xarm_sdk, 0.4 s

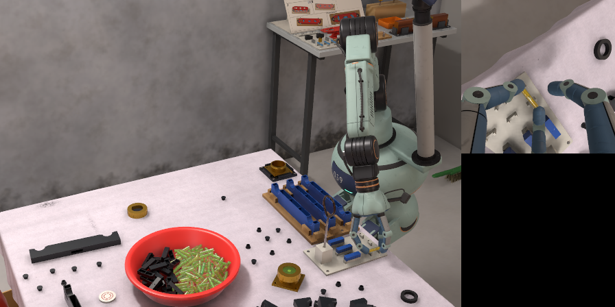R 326 501 34, 2 42 -91, 88 41 21, 37, tips 0 -29 147, 20 12 145, -24 15 147. Base. Camera 1342 1534 1068, -43 -76 -48, -87 48 1
arm.set_servo_cartesian([325.6, 500.5, 34.4, 166.7, -21.4, 120.0])
arm.set_gripper_position(224)
arm.move_thumb(0.0, -28.6, 147.0)
arm.move_index(19.9, 11.6, 145.2)
arm.move_middle(-23.9, 15.4, 146.7)
base.move(0.0, 0.0, 0.0)

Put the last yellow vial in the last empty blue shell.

arm.set_servo_cartesian([338.5, 466.4, 67.9, 169.8, -19.1, 105.3])
arm.set_gripper_position(135)
arm.move_thumb(0.0, -25.0, 146.0)
arm.move_index(20.3, 11.6, 145.7)
arm.move_middle(-20.0, 11.2, 145.2)
base.move(0.0, -0.1, 0.0)
